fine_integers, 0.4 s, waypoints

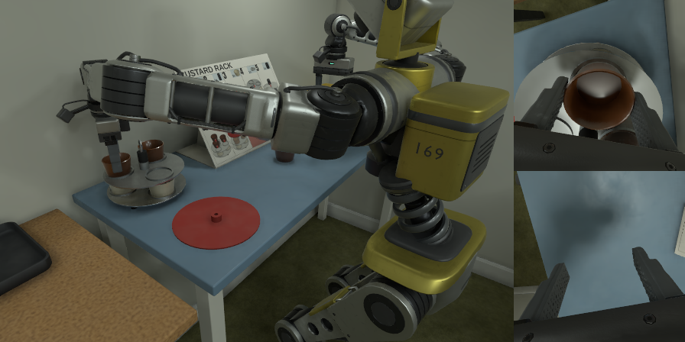R 365 -251 171, 0 0 -100, 96 29 0, 70. L 542 378 98, 0 0 -100, 93 -37 0, 66. Base. Camera -244 647 463, 64 -61 -46, -69 -72 0
36515,-25075,17067,-18709,-25234,26,6985,54237,37760,9792,25977,17649,75,6632,0,0,0

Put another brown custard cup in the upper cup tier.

36523,-25097,17065,-18708,-25235,28,6985,54227,37751,9824,25983,17643,100,8132,0,4,2
